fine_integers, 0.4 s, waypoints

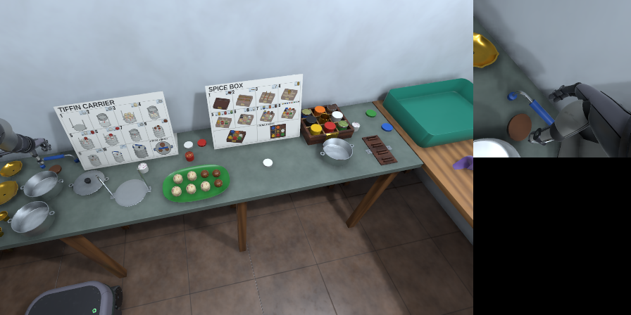R 581 -138 87, -3 0 -100, 100 -1 -3, 67, tips 13 -1 105, 20 77 106, 6 80 106, -8 34 56. Base. Camera -267 -827 916, 61 -11 -78, -20 -98 -2
58097,-13793,8713,-22225,-21906,389,6723,1260,-142,10456,1963,7656,10558,555,8026,10560,-845,3366,5581,0,0,0

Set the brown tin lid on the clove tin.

56331,-13719,8773,-26604,-16680,53,5636,1262,605,10460,1968,7343,10542,553,7430,10562,-843,3363,5480,5,3,0
